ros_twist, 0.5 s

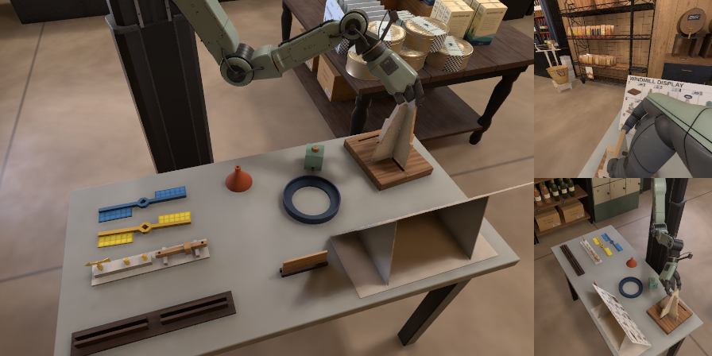R 539 523 275, 9 57 -82, 99 -15 0, 32, tips 20 20 148, 19 89 150, 8 54 76, -13 51 68. Camera 1079 -274 876, -58 35 -74, 51 86 0

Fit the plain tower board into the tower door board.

twist: {linear: {x: 0.000, y: -0.001, z: -0.022}, angular: {x: 0.00, y: 0.00, z: 0.00}}
gripper: {position: 0.017}
thumb: {thumb_x: 0.000, thumb_y: 0.000, thumb_z: 0.000}
index: {index_x: 0.000, index_y: 0.000, index_z: 0.000}
middle: {middle_x: 0.000, middle_y: 0.000, middle_z: 0.000}
ring: {ring_x: 0.000, ring_y: 0.000, ring_z: 0.000}
